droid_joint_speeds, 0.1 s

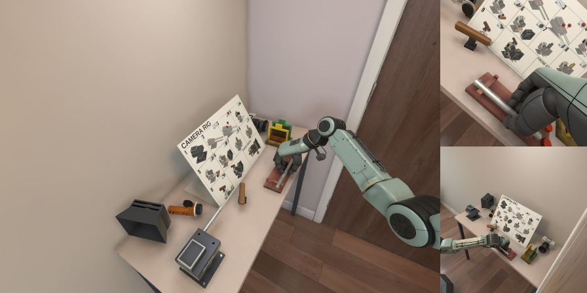R joints 15 37 66 28 -79 -50, 760 -75 36, 0 0 -100, 81 58 0, 19, tips 20 37 149, 27 75 150, 5 75 150, -16 76 146. Torso joints 615. Base. Camera 311 420 704, 71 -31 -63, -47 -88 -10

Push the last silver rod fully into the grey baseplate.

[0.00, 0.00, 0.00, 0.00, 0.00, 0.00, 0.88, -0.002, 0.039, 0.000, 0.000, -0.034, -0.002, 0.000, -0.039, 0.000, 0.000, -0.042, -0.001, 0.000, 0.000, 0.000, 0.00]
